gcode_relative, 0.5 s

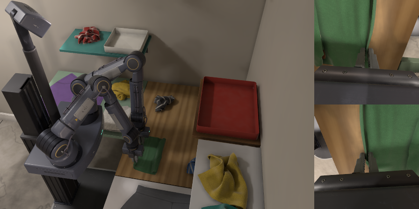R 369 8 763, 3 0 -100, 100 -5 3, 9. L 379 142 763, 4 0 -100, -100 6 -4, 8. Base. Camera 681 -927 2154, -13 70 -70, 99 16 -2

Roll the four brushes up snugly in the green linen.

T1 G91 G1 X0.3 Y0.1 Z0.0 A0.0 B0.0 C0.0 S7.4
T2 G91 G1 X0.1 Y-0.5 Z0.1 A0.1 B0.4 C0.0 S7.5
